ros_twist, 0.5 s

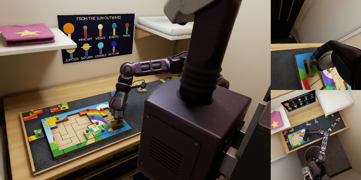R 382 -147 62, 1 0 -100, -42 91 0, 6, tips 13 29 104, 20 47 105, 6 48 105, -8 35 52, -18 34 47. Base. Camera -66 323 572, 55 -68 -49, -75 -66 7

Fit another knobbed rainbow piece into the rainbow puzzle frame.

twist: {linear: {x: -0.001, y: -0.001, z: -0.008}, angular: {x: 0.00, y: 0.01, z: 0.01}}
gripper: {position: 0.000}
thumb: {thumb_x: 0.000, thumb_y: 0.000, thumb_z: 0.000}
index: {index_x: 0.000, index_y: 0.000, index_z: 0.000}
middle: {middle_x: 0.000, middle_y: 0.000, middle_z: 0.000}
ring: {ring_x: 0.000, ring_y: 0.000, ring_z: 0.000}
little: {little_x: 0.000, little_y: 0.000, little_z: 0.000}
cmd_vel: {linear: {x: 0.000, y: 0.000}, angular: {z: 0.000}}
